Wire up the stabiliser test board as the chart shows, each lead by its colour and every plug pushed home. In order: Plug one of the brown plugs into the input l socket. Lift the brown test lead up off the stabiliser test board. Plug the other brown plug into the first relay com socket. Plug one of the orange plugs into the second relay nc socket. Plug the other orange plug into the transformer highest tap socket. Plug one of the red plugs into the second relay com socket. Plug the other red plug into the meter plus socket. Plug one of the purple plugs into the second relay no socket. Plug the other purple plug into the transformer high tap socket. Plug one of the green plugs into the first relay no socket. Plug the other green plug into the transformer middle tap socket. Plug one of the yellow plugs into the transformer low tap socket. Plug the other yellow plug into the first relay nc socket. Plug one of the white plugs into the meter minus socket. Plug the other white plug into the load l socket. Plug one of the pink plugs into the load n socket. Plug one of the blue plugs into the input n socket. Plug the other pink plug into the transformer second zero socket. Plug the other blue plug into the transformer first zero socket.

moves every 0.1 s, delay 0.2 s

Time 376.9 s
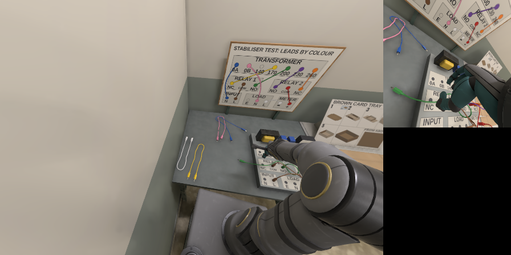C550 R596649334500600500561500579013t514521591i514557591m506536562e555547263

R487539502509487514500
R486547501510485516500
R486547501509487515500
R487540501506491511500
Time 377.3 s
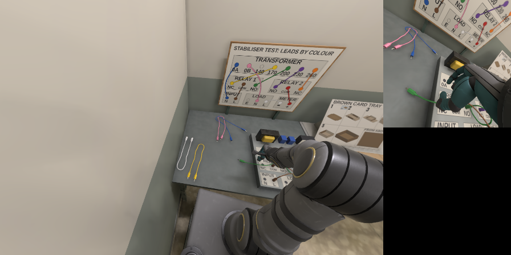C550 R592658334486599507552501585013t514521591i514557591m506536562e557549271

R489532501
R493522501
hold
hold
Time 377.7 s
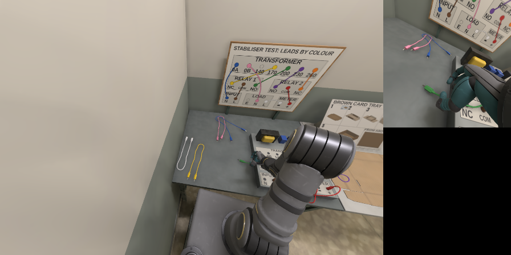C550 R586673335471595512540501592013t514521591i514557591m506536562e565558287

R500500500
hold
hold
R498505504500503500500
R495512509500507499500
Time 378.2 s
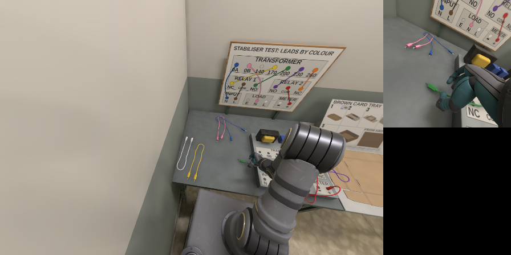C550 R585676335471595512540500592013t514521591i514557591m506536562e565560289

R492519513500510499500
R491523514500512499500
R492523511500511499500
R495521507
